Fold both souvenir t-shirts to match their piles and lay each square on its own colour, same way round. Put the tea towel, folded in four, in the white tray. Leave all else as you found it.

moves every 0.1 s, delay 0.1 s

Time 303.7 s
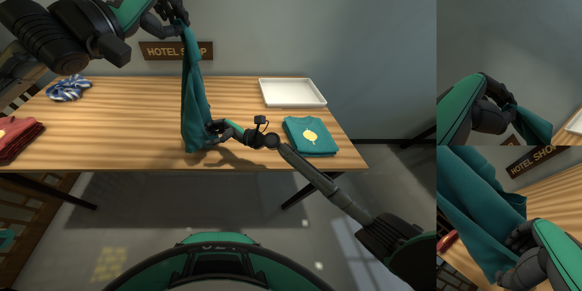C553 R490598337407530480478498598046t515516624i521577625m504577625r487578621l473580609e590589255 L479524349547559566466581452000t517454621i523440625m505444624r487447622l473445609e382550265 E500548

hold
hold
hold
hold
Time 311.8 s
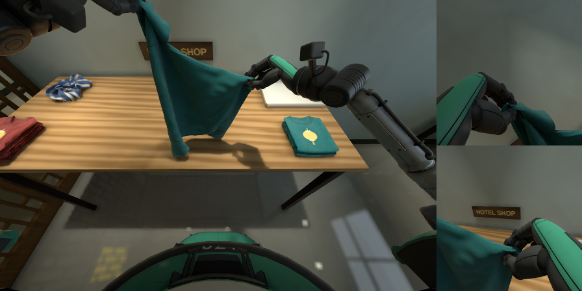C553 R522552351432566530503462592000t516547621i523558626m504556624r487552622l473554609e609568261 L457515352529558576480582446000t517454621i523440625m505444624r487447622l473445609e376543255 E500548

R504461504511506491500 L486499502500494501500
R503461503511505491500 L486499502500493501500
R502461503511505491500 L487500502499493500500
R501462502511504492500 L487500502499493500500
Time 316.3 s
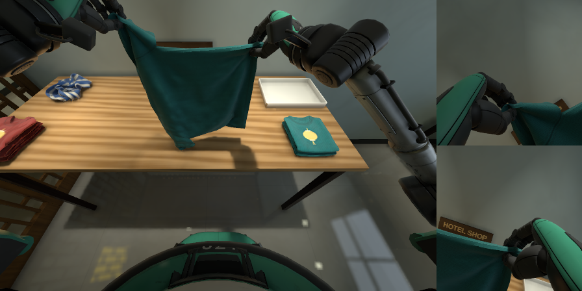C553 R521539355462570560505437577000t516547621i523558626m504556624r487552622l473554609e603566272 L443525354511562578491579439000t516454621i523440625m505443624r487447622l473445609e373540248 E500548

R494527509499506493500 L495525508495491501500
R495526512499506493500 L496526512494490500500
R495524515499506494500 L498524516495489500500
R497523517499505494500 L500524518495489500500
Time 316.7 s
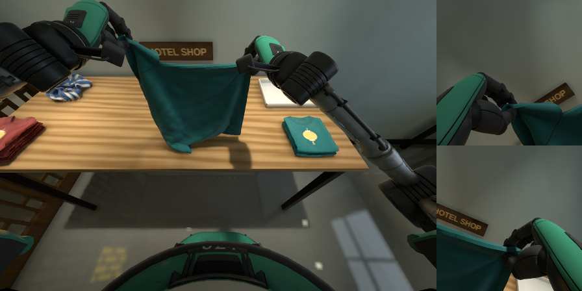C553 R519551360474574562505437578000t516547621i523558626m504556624r487552622l473554609e597570274 L441536359500567574500574433000t516454621i523441625m505443624r487447622l473445609e378549255 E500548

R499522518499505495500 L501523518496489500500
R501521519499504496500 L502521520496490500500
R501520520499504496500i496482493 L504521521496490500500
R502519522499504496500 L505519522497491500500
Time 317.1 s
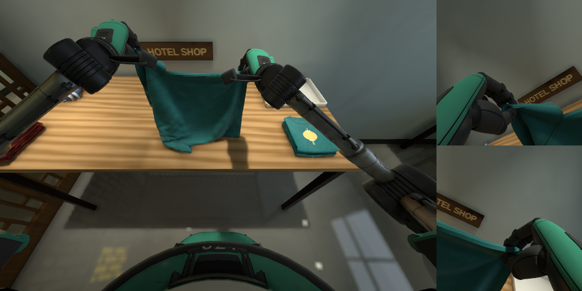C553 R519560368484577562506438578000t516547621i522558626m504556624r487552622l473554609e593572276 L441545368490572569511570429000t516454621i523441625m505443624r487447622l473445609e386559266 E500548

R502518522499504497500e492500507 L505519523498491500500
R504517522499503497500m501494497 L505518524498491500500
R504517522499502497500 L505518523498492499500
R505518522500501498500 L506517523499493499500e521506517
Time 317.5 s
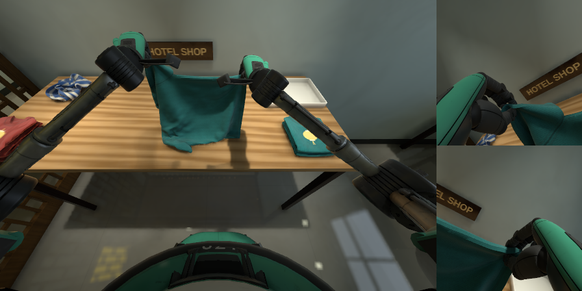C553 R521568378490579561507439579000t514547621i520558626m504556624r487552622l473554609e589572279 L443553377482574565520567429000t516454621i523441625m505443624r487447622l473445609e397564275 E500548

R505518521500501498500 L506518522499493500500
R506519521500500498500 L507518522499493500500
R507519521501500498500 L508519522498492499500
R509518521 L509517522499492499500
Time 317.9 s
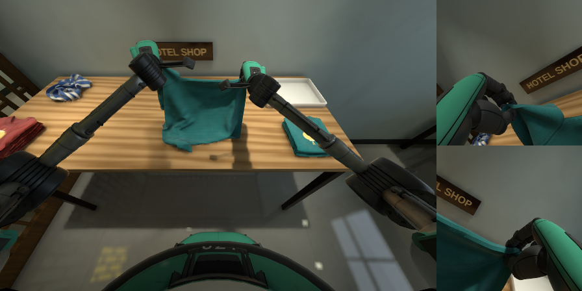C553 R524576387493579561505439579000t514547621i520558626m504556624r487552622l473554609e587573280 L446562387475576560528565430000t516454621i523441625m505443624r487447622l473445609e407567282 E500548

R509518521500500499500 L511517521499493500500
R511517521500500498500 L511518521499494500500
R511517521 L511517521499495500500m500507497
R510518520500500499500 L511518520500497500500
